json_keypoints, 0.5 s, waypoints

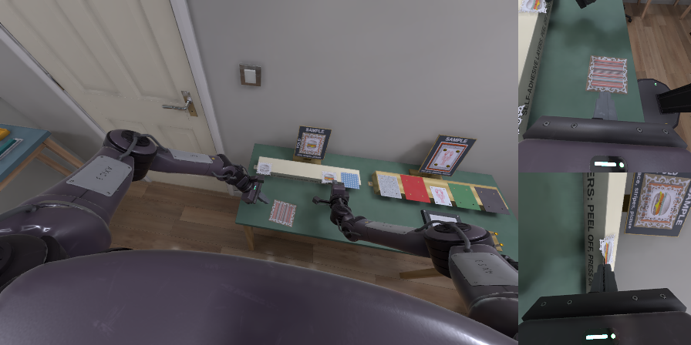R 609 -261 58, 90 -7 -43, 43 16 89, 1. L 465 38 63, -8 -64 -76, -99 12 0, 0. Base. Camera 128 10 827, 53 9 -84, 17 -99 0
{"right": {"points": [500.3, -251.7, 109.5, 604.0, -262.3, 49.1, 613.1, -259.1, 67.8]}, "left": {"points": [475.1, 115.2, 154.4, 455.5, 39.6, 62.7, 475.3, 37.1, 62.7]}, "base": [0.0, 0.0, 0.000]}

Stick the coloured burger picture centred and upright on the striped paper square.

{"right": {"points": [477.5, -256.6, 142.8, 582.0, -260.6, 83.2, 590.5, -259.7, 101.3]}, "left": {"points": [472.9, 114.6, 156.1, 453.4, 39.0, 64.5, 473.3, 36.5, 64.5]}, "base": [-0.1, 0.0, 0.000]}
